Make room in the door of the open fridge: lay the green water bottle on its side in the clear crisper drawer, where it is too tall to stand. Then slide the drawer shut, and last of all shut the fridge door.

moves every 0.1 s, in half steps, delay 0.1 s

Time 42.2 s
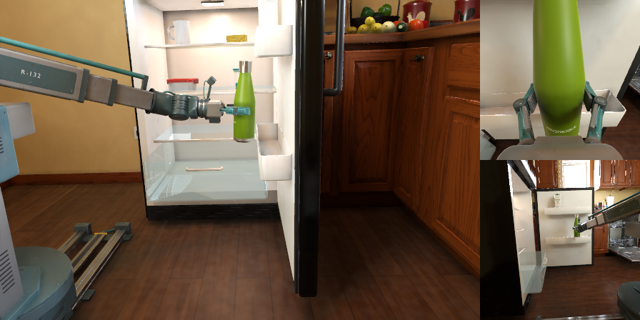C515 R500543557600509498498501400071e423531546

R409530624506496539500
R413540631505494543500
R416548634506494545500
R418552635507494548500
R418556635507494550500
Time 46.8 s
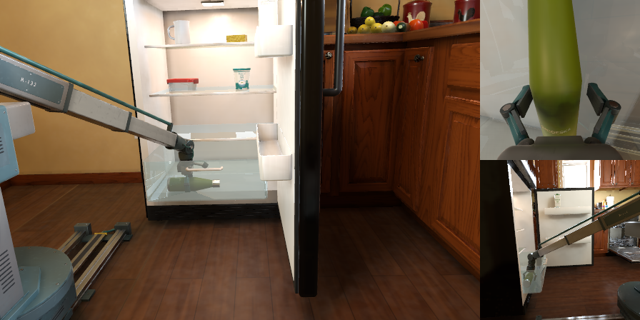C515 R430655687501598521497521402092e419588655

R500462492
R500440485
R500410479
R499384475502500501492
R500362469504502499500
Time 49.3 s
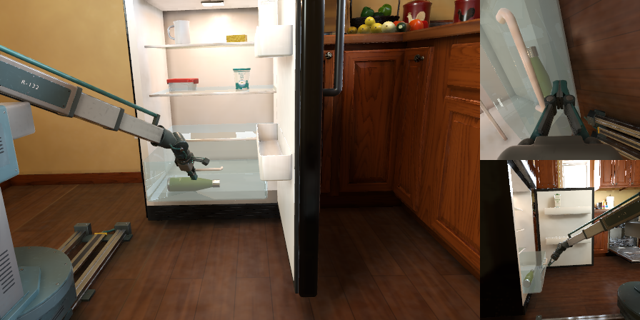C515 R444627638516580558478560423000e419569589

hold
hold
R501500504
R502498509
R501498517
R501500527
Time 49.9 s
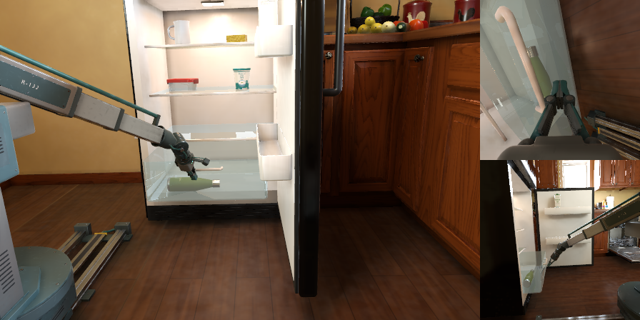C515 R444627639516580558478560423000e420570590

R501500540
R500500552
R502500567
R501500584
R504500603
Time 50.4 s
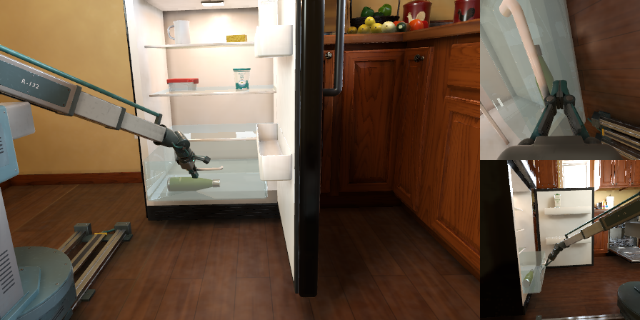C515 R444627646516580558478560423000e420570597

R505500616
R503500628
R504500634
R503500636
R504500638
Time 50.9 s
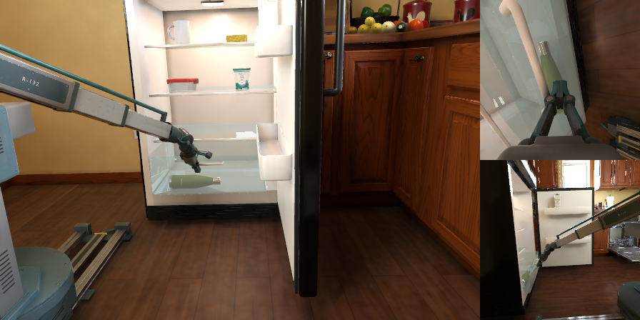C515 R445627669516580558478560423000e422571618

R503500636
R504498634
R504498626
R503498615
R503498599
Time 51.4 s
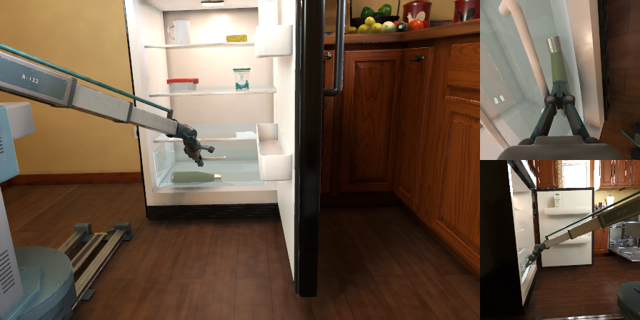C515 R446627695516580558478560423000e424572643

R501498584
R502498565
R502498552
R501498542
R500498535
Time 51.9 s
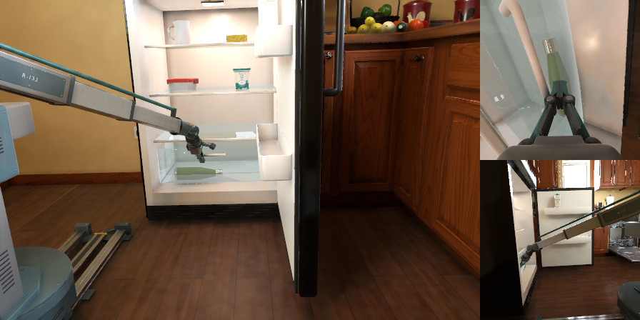C515 R446627710516580558478560423000e425572657

R500498529
R501498525
R500498521
R501498519
hold
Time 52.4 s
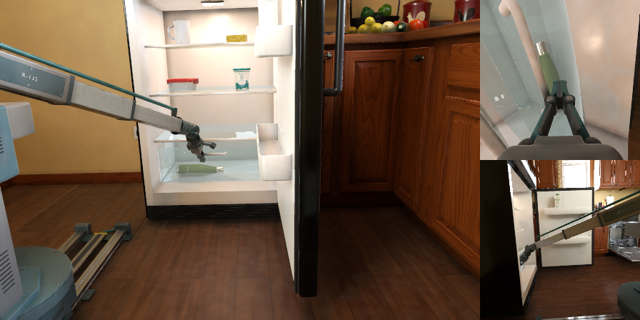C515 R446627713516580557478560423000e425572661

hold
hold
hold
hold
R501498513
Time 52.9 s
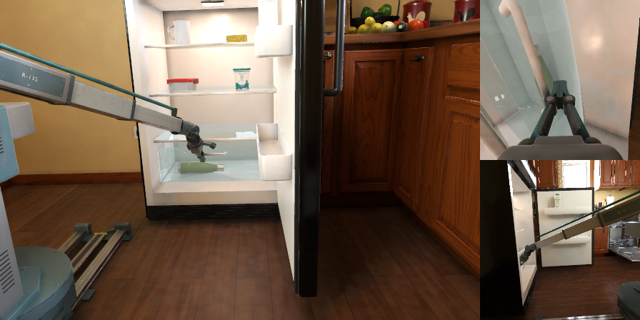C515 R446627713516580558478560423000e425572661

R501496502
R501490482
R501484452
R505476416501500502500
R511470389503500505500
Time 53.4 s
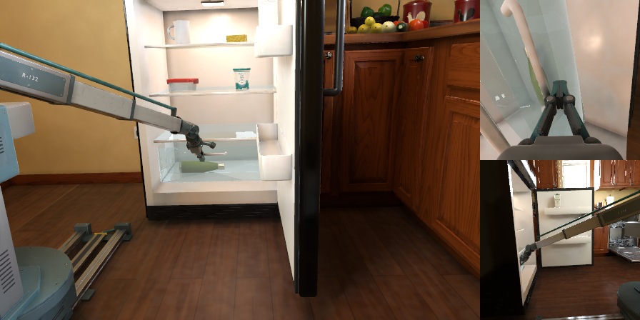C515 R446626711516580558478560423000e425571658

R518460370505500505500
R524452357504500507500
R527448352506500510500
R530444349506500510500
R533444347507502510500
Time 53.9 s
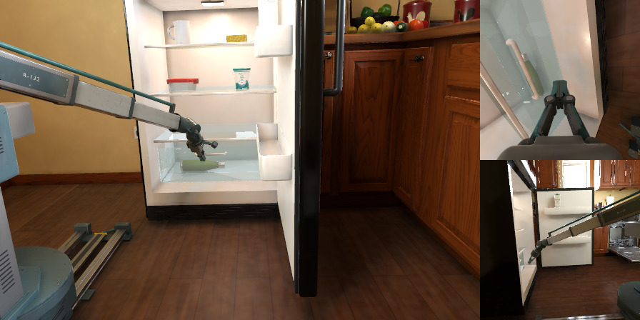C515 R450617684513579560475561425000e429563631

R531442347507502510500
R531442347507502510500
R531442347506500510500
R533444347506500510500
R533444347507500510500
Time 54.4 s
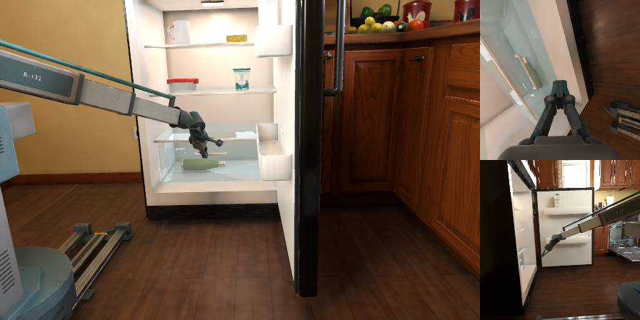C515 R458603648507576565469563429000e437551591

R531444347507502512500
R531442347507502512500
R531442347506500510500
R532442349506500510500
R533444347506500510500
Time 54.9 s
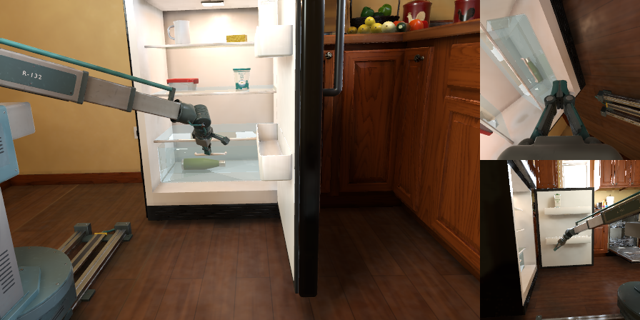C515 R464592618502573568464564432000e443543566

R533444347507502510500
R531444347507502510500
R530442349507500510500
R532442349505500512500
R533444347505500512500
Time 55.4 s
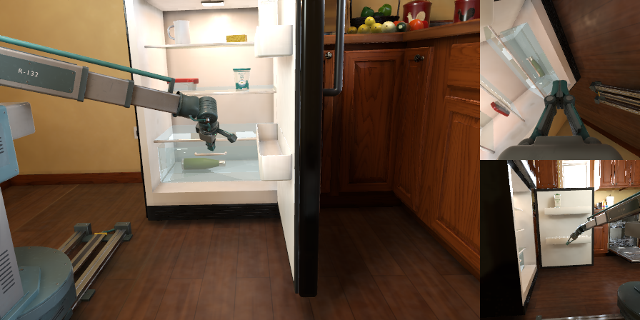C515 R471579582496569572458565436000e451532529

R533442347505502512500
R533444347507502510500
R531444347507500510500
R533444347507500510500
R533442347506500510500
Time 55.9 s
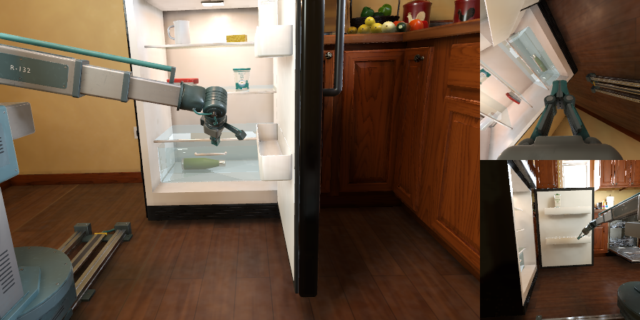C515 R477568552492565575453564440000e458525505

R535442348506500510500
R537444348506500510500
R540448351507500512500
R552454355507500512500
R564460360505500512500
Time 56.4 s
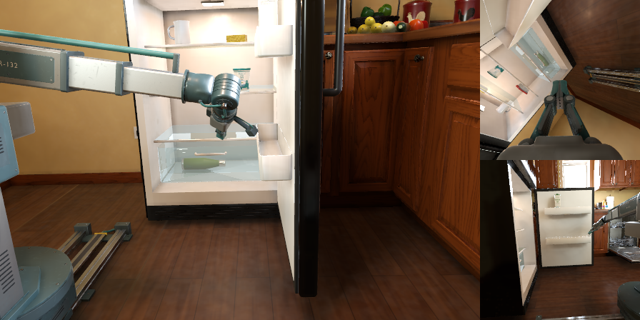C515 R485554516487560579448564443000e469516470

R582468365506502510500
R596474373506502510500
R608482381506500510500
R616486390506500508500
R627490405504500507500
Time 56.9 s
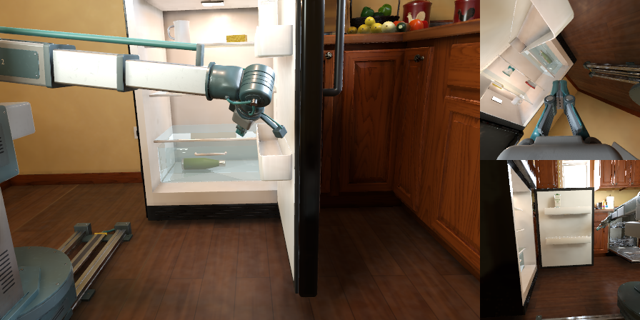C515 R502548490484556581443562446000e486513449

R635492426505500505500
R647494450
R654496471
R654498492
R647500508
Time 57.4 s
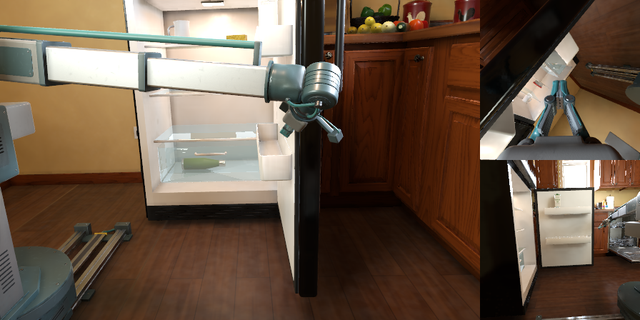C515 R534546475482553583441561448000e524514433

R626500532
R602500552
R571500572500502500500
R544500585
R524500584
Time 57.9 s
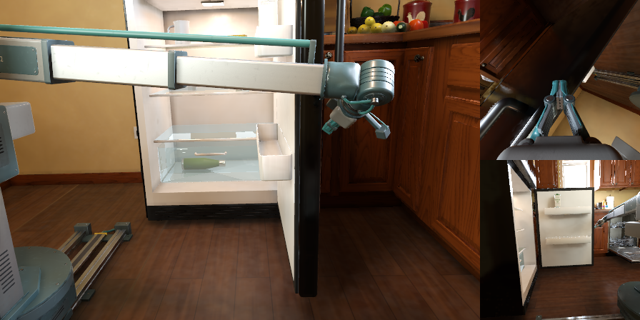C515 R557546482481553583441561448000e543514440

R510500574
R504500553
R500500535
R501500519
hold
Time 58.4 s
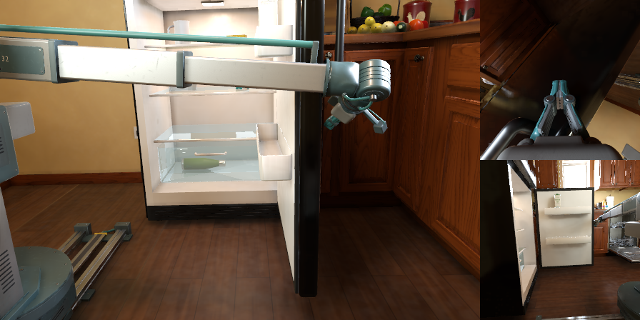C515 R560546496482553583440561448000e546514452

hold
hold
R498500499
R494500500
R487500503
R479500507
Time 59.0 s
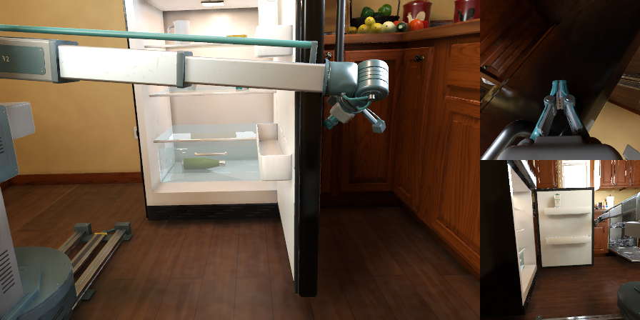C515 R559546497482553583440561448000e545514453

R471500508
R460500509
R445502509
R433502510500498500500
R419502508499498502500
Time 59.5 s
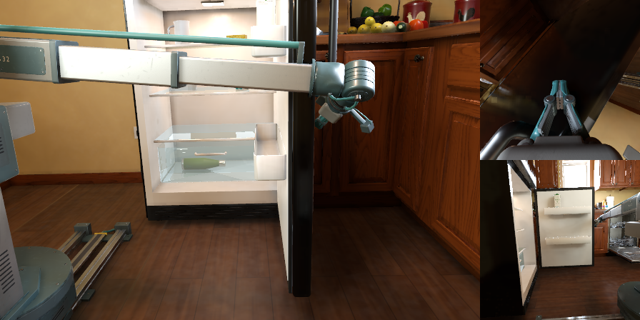C515 R552546499482553583440561448000e539514455

R404504508501498502500
R387504512501496502500
R373508516501496502500
R361508521501494502500
R356508526501492504500
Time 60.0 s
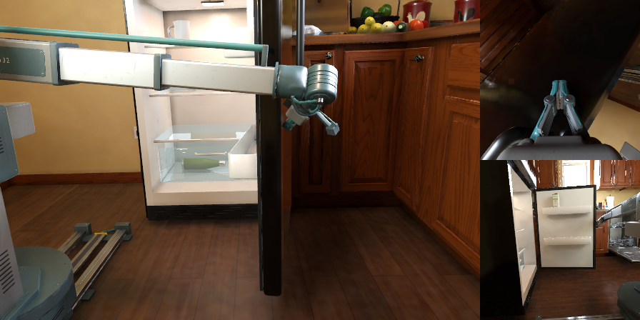C515 R529547502480552583441561447000e519515457

R354510531503492505500
R354510538503492505500
R353512544503492505500
R353512550503490505500
R356512555503490505500
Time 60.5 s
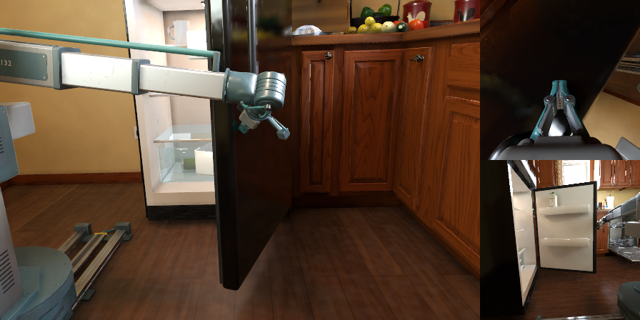C515 R495550510472550582442560445000e486518466

R360512560502490507500
R363512567502492507500
R365512572503492505500
R368510577503492505500
R369510581501492504500
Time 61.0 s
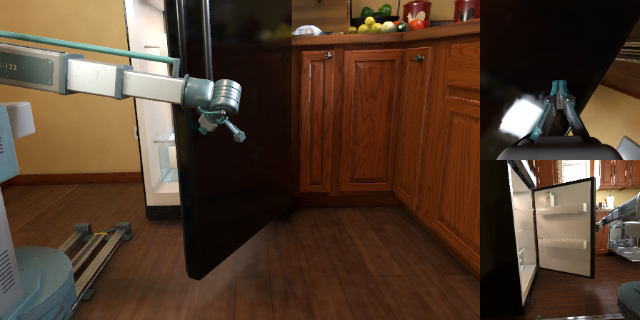C515 R465552525465547581443559442000e460521479

R374508585501494504500
R377506590501494502500
R382504595501496502500
R384504600
R388502603
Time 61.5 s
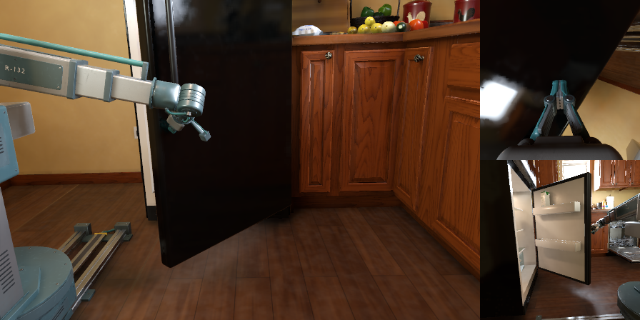C515 R441554542461545580444558440000e442522492

R391500606
R396500612
R401500615
R406500621
R411498624
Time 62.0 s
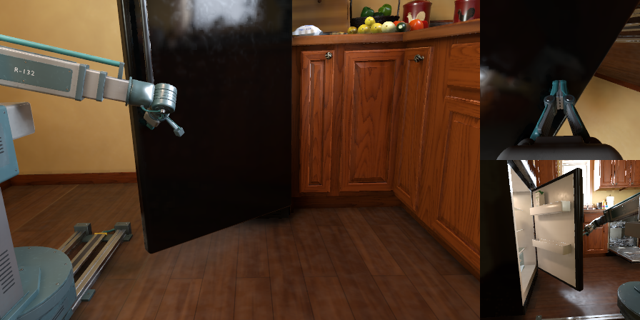C515 R419554566461546580444557440000e420522511

R416498628
R422498630
R427500633
R432500637
R438500638
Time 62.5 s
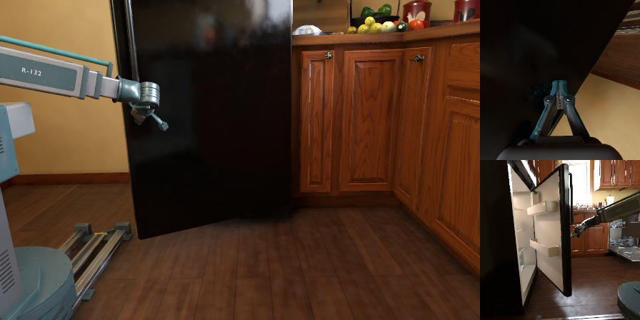C515 R400554597461546580444557440000e402521538

R444500640
R451500638
R458498634
R464498627
R471498618
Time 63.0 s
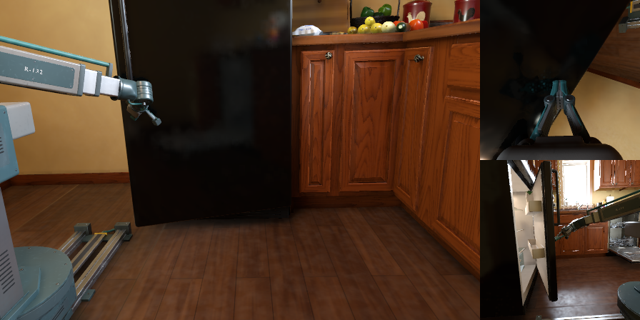C515 R390554623461546580444557440000e396522557

R477500610
R482500601
R485500591
R487500582
R490500572
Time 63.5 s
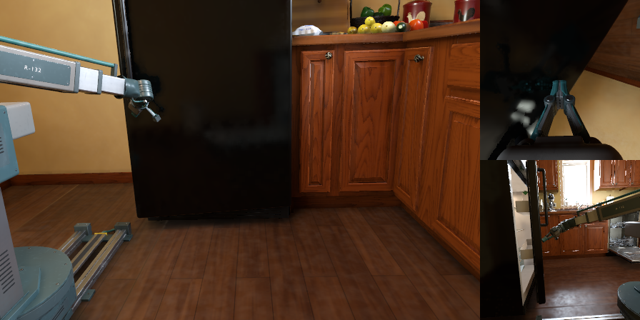C515 R385554645461546580444557440000e392522578

R492498566
R494500559
R495500553
R497500547
R498500543
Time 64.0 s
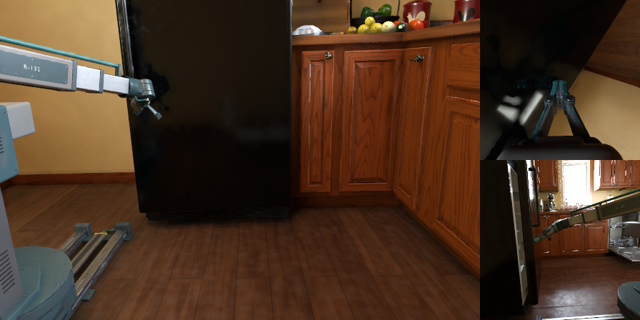C515 R383554659461545580444557440000e392523593

R497500539
R498500535
R500500529
R499500525
R499500516
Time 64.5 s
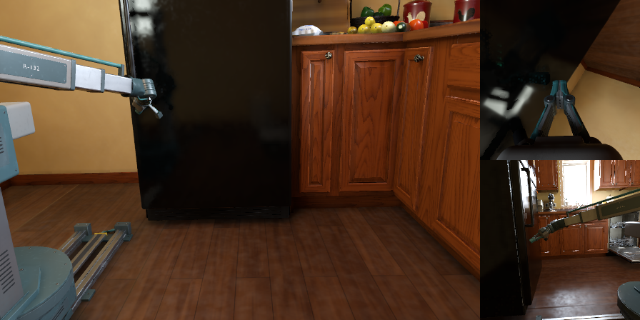C515 R383554666461545580444557440000e392523599

R499500512
hold
hold
hold
hold
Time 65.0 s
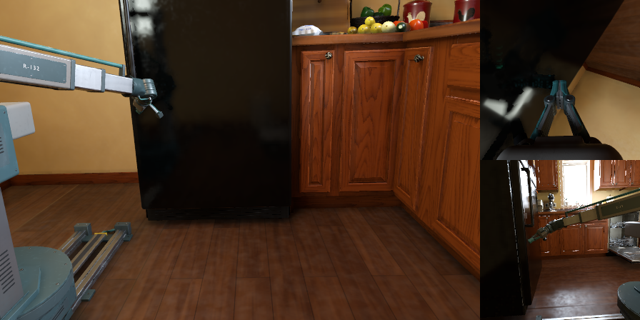C515 R383554668461545580444557440000e392523601

hold
hold
hold
R501498490500498500510
R500496479500498500524
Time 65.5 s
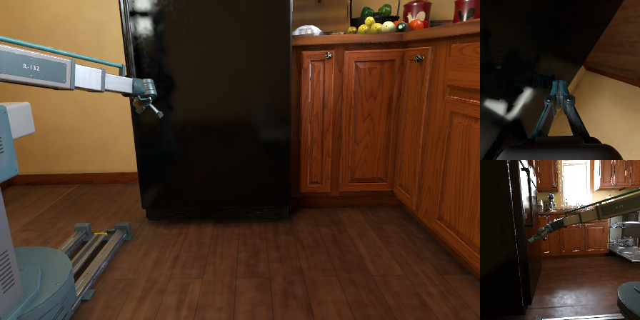C515 R383554668461545580444557440000e392523601

R498494456
R498492435500500500540
R497490414500500500531
R497486401500500500540
R496486395500500500527
